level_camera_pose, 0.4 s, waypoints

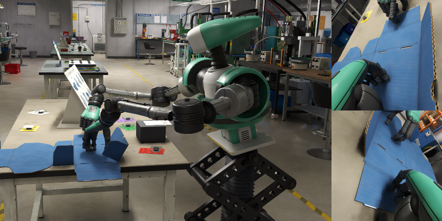R -321 496 1768, -14 99 -7, -1 -7 -100, 29, tips 16 17 107, 16 78 107, 6 44 74, -10 40 66, -21 39 60. L -242 478 1511, -1 100 0, 75 1 -66, 62, tips 14 -7 124, 21 -83 125, 4 -85 125, -13 -86 122, -27 -88 109. Base. Camera 494, 1 20 98, 100 -3 0
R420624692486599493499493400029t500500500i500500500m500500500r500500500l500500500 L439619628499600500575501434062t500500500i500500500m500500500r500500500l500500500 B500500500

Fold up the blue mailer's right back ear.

R419625689486599494499493400028t500500501i499499501m499500500 L440625627499600500575501434047t501495500i500500501m500501500r500499500l500499500
